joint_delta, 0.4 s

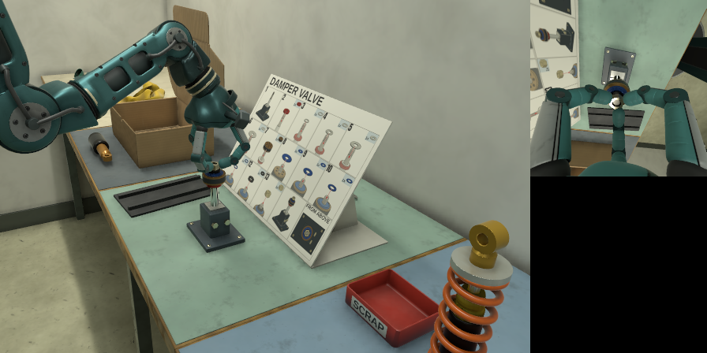R joints -17 5 108 -23 -81 -146, 449 66 150, -1 0 -100, -94 34 1, 19, tips 0 -19 136, 14 8 135, -16 9 135. Torso joints 813. Base. Camera 128 -654 501, 47 77 -42, 86 -51 3

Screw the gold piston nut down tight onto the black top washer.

R472524465399421679481t500510495i490494494m511494494 B500500500
